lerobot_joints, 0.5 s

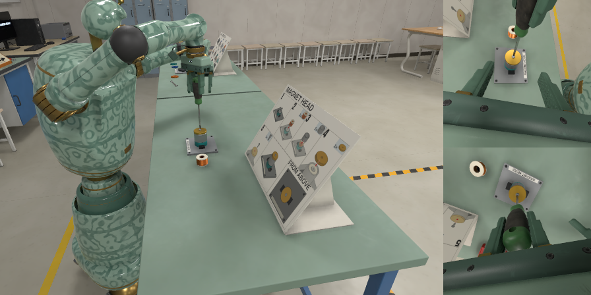R joints 137 6 -99 84 -92 109 -16, 473 23 236, 0 -1 -100, -83 56 -1, 32. L joints 110 63 -81 123 136 -66 -6, 455 121 207, 11 -73 -68, -99 -15 0, 72. Torso joints 211. Base. Camera 739 -954 540, -16 86 -48, 99 17 -2
{"right_j1.pos": 136.8, "right_j2.pos": 6.4, "right_j3.pos": -98.9, "right_j4.pos": 84.2, "right_j5.pos": -92.3, "right_j6.pos": 108.5, "right_j7.pos": -16.1, "right_grip.pos": 29, "left_j1.pos": 110.2, "left_j2.pos": 63.1, "left_j3.pos": -80.8, "left_j4.pos": 123.5, "left_j5.pos": 136.1, "left_j6.pos": -65.9, "left_j7.pos": -5.8, "left_grip.pos": 66, "t1.pos": 211.1, "forward.pos": 0.0, "left.pos": 0.0, "turn_left.pos": 0.0}

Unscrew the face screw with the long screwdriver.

{"right_j1.pos": 136.4, "right_j2.pos": 6.5, "right_j3.pos": -98.2, "right_j4.pos": 84.4, "right_j5.pos": -93.2, "right_j6.pos": 109.1, "right_j7.pos": 43.5, "right_grip.pos": 0, "left_j1.pos": 110.2, "left_j2.pos": 63.1, "left_j3.pos": -80.8, "left_j4.pos": 123.5, "left_j5.pos": 136.1, "left_j6.pos": -65.9, "left_j7.pos": -5.7, "left_grip.pos": 66, "t1.pos": 211.1, "forward.pos": 0.0, "left.pos": 0.1, "turn_left.pos": 0.0}
